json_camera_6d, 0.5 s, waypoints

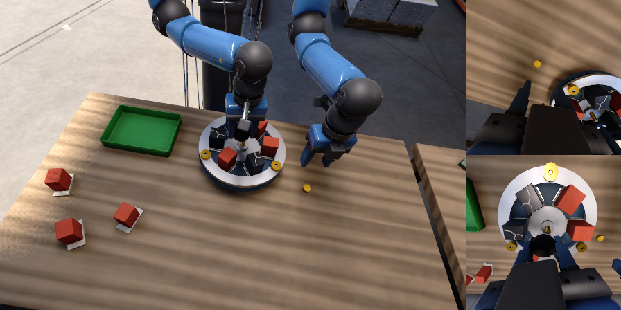R 23 -62 659, -8 54 84, 99 -1 10, 46. L 217 15 635, -8 54 84, -100 0 -9, 50. Base. Camera 673, 8 -55 -83
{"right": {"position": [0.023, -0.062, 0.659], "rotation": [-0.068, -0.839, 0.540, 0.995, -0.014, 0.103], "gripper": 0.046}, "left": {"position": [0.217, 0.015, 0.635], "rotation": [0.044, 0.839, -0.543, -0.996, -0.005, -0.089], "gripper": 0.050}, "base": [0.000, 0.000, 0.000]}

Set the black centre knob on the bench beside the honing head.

{"right": {"position": [-0.037, -0.032, 0.629], "rotation": [0.831, -0.427, 0.357, 0.551, 0.723, -0.418], "gripper": 0.035}, "left": {"position": [0.107, -0.039, 0.649], "rotation": [-0.211, 0.809, -0.548, -0.974, -0.220, 0.050], "gripper": 0.050}, "base": [0.000, 0.000, 0.000]}
